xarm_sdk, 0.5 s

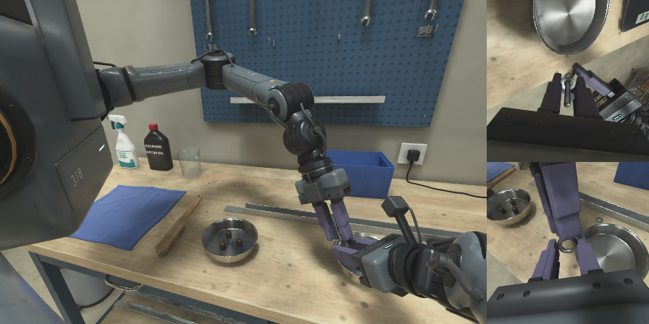R 517 -133 108, -3 86 -51, 99 9 10, 31. L 513 -110 132, 14 -49 -86, 48 -72 49, 23. Base. Camera 232 -416 452, 26 89 -38, 95 -30 -5
right.set_servo_cartesian([517.2, -133.3, 108.0, 168.7, -58.6, 105.0])
right.set_gripper_position(277)
left.set_servo_cartesian([512.5, -109.6, 132.0, 150.3, 8.0, 29.2])
left.set_gripper_position(204)
base.move(0.0, 0.0, 0.0)

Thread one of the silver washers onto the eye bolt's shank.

right.set_servo_cartesian([517.2, -133.1, 108.0, 168.7, -58.7, 105.1])
right.set_gripper_position(13)
left.set_servo_cartesian([512.8, -110.6, 130.3, 150.2, 8.0, 29.2])
left.set_gripper_position(366)
base.move(-0.1, 0.0, 0.0)
